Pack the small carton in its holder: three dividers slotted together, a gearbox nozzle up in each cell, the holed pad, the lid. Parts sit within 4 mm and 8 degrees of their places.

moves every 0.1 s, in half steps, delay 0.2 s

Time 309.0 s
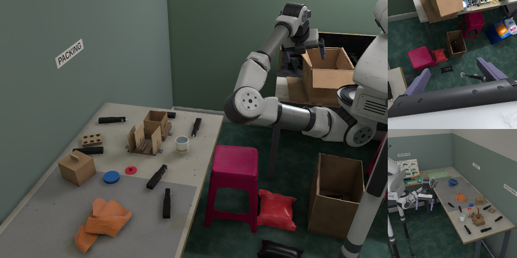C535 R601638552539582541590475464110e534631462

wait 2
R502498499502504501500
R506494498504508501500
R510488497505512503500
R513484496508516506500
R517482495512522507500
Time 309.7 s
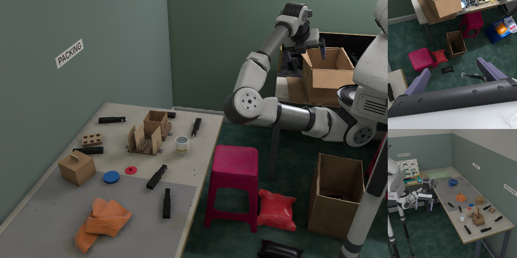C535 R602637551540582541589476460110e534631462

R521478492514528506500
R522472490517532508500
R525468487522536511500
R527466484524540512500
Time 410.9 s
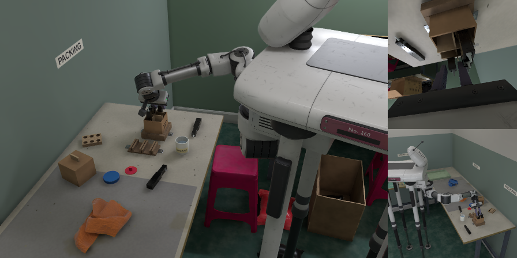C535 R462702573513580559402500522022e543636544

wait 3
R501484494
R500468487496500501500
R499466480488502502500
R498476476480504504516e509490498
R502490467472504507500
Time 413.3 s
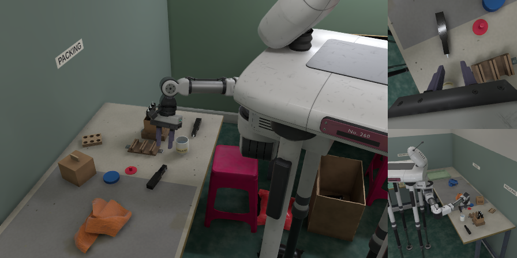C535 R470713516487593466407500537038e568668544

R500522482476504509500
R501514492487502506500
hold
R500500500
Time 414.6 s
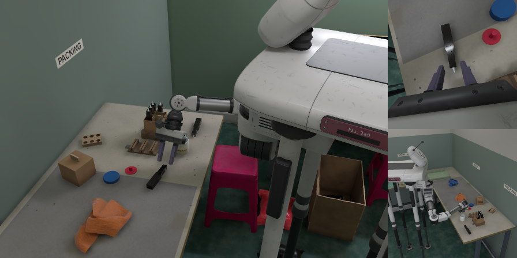C535 R470724508477581446409500540038e574685538

hold
hold
R500500500500500500462
hold
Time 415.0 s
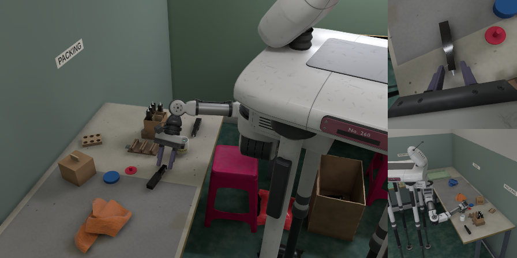C535 R469728506477581446408500540038e573687538

hold
hold
hold
hold
hold
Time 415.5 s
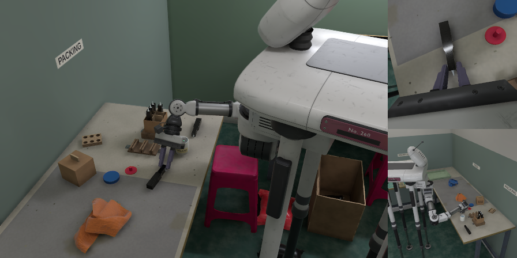C535 R469728506477581446408500540017e573687538

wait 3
R501482502504500499500
R501464504510498497500
R500450510519498492500
R498444520527496488500e472422529
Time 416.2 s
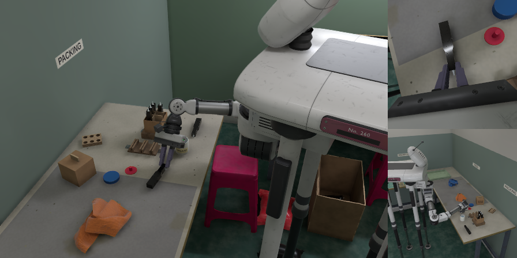C535 R469726507477582448408500540016e573686538

R497438528533496486500e462404529
R496434539537494485500
R496432548537494485500
R493432555537496485500
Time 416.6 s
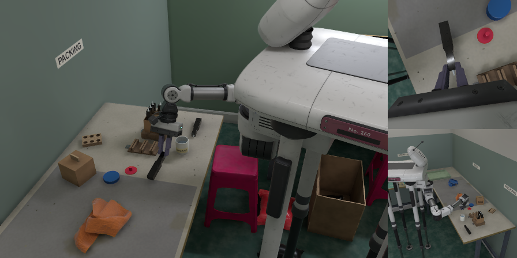C535 R469714511486593465407500538016e568671544

R491430562537496485500
R490428566538496487500
R489430569538494487500e464412494
R489432571538494487500
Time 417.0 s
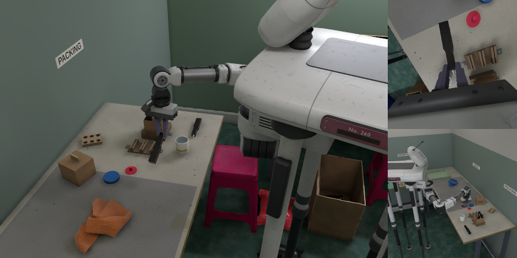C535 R468700524497600491406500534016e559652546

R489432574538496487500
R488434573539496488500
R488438573539494488500
R489442571539494488500e473442480
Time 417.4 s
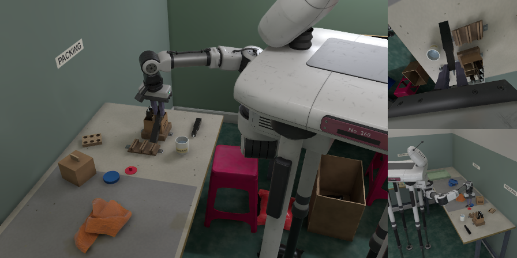C535 R465686539507598519405500531016e551635544

R491448567538496489500e476446481
R490452563538496489500e476454481
R490458557538494489500e478460482
R490464550541494490500
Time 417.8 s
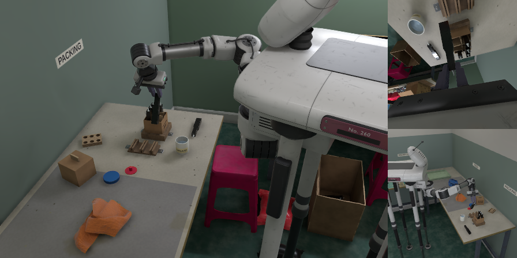C535 R463674554513588545404500527016e546623541

R493470542541494490500
R494480534539496491500
R496488524533496493500e485498497
R499492514526496494500e489514506
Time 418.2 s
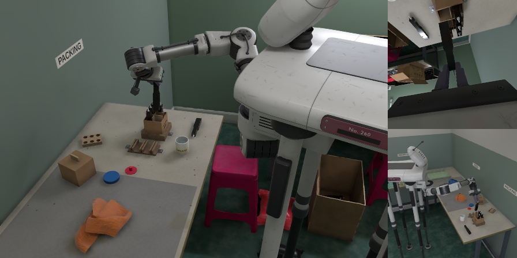C535 R461667564517570569403500523016e541616537

R501496507515498496500e495514507
hold
hold
hold
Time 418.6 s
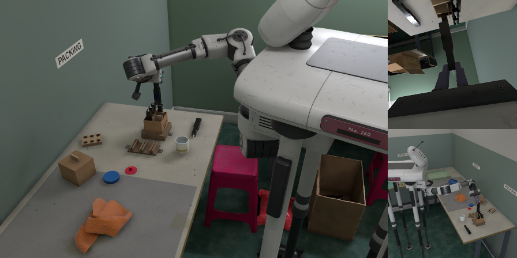C535 R461666567518558580402500521016e539617537

R501512502
R501524502498500501500
R501540502
R503548500
R500544500
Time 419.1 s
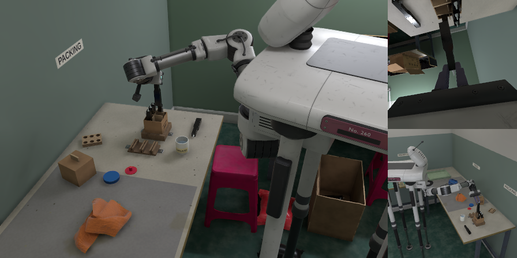C535 R461668567518558579402500521016e539619538

R500532500e495512504
R500524500e496506501
R500516500
R500512500
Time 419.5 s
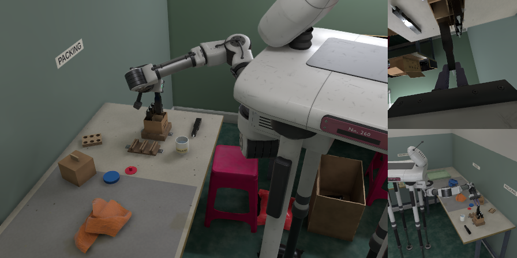C535 R461677567517559579402500521016e538623540

R500510500
R500506500
hold
hold
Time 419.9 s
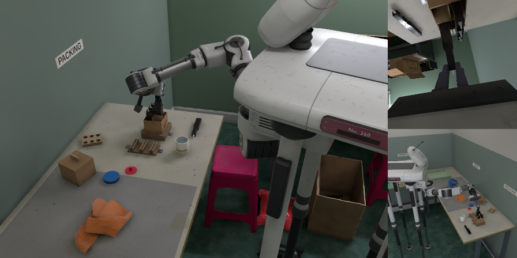C535 R461680567517559579402500521016e537624540

R500516500
R499534498
R497550500
R497556500e488526507
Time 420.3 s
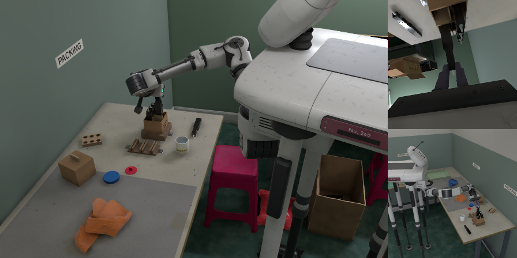C535 R461682567517559579402500521016e537625541

R500562500e488526507
R500560500e491528508
R500552500e492528506
R500540500e494522505
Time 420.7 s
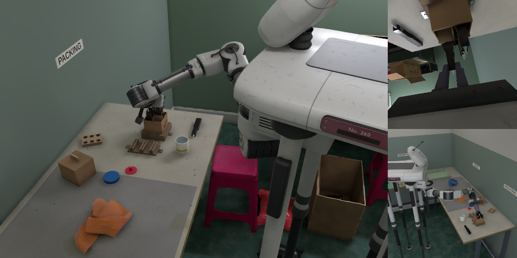C535 R461694567517559579402500521016e535631542

R500526500
R500514500
R500506500
hold
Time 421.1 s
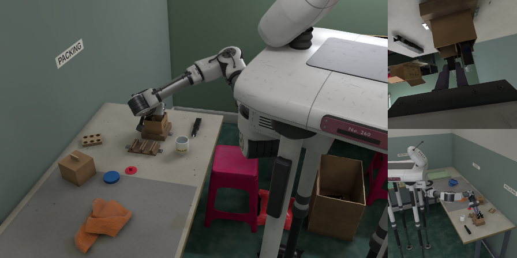C535 R461702567517559579402500521016e533636543

hold
R500502500500500500510
R500502500500500500506
hold
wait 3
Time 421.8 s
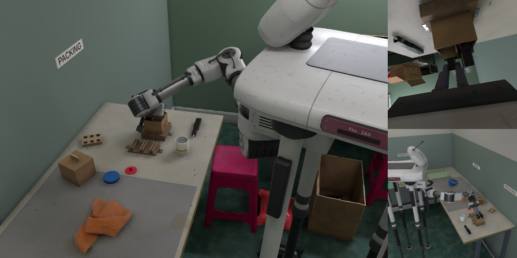C535 R461702567517558579402500521019e533636543

hold
hold
R502482493498500501500
R507468484496500501516
R526466481490500503500
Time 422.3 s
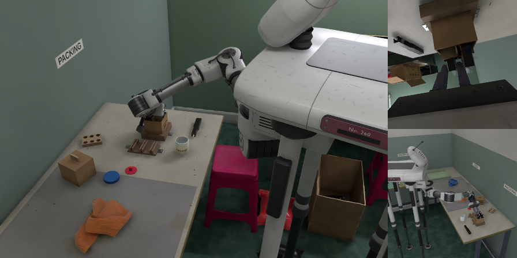C535 R461702567517559579402500521022e533636543

R547478484483500504500e562478500
R572498490473500505500e595486502
R592518491468498506500e619502500
R600536492467498507500e628518495
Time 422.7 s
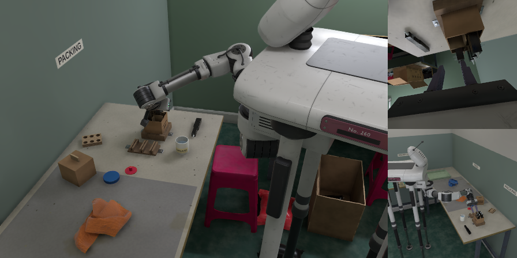C535 R468696563516566573402500521038e541632543

R599550494467500507500e625526487
R586568494468500506500
R570580494471500506500
R549580493474500506500
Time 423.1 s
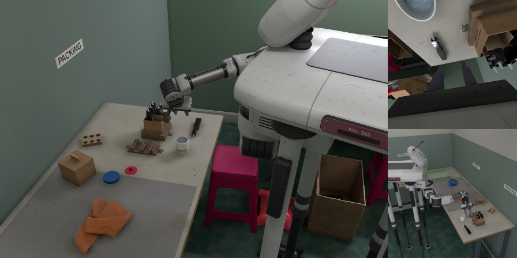C535 R488704562511582555402500521038e566635542

R530568496480500504500e540538492
R513540497488500502500
hold
R500500500
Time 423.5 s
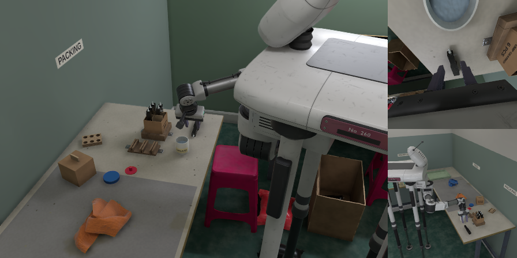C535 R497719560508591541402499520038e581645540

hold
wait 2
R500516500
R500532503
R501540504
